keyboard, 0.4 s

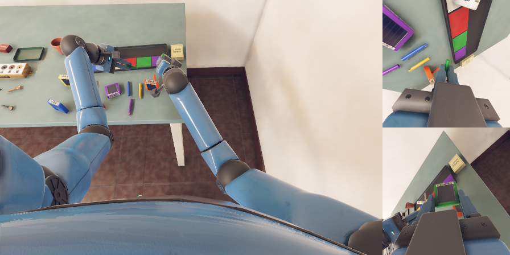R -94 596 579, -23 51 83, 79 59 -14, 59. L -269 631 610, 48 78 41, 27 -57 78, 9. Camera 733, 0 89 45, 100 0 0

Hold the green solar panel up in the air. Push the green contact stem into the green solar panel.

R> a1 r7 s2 e4 j7 x11 L> d66 f4 s7 i2 q12 l9 x8
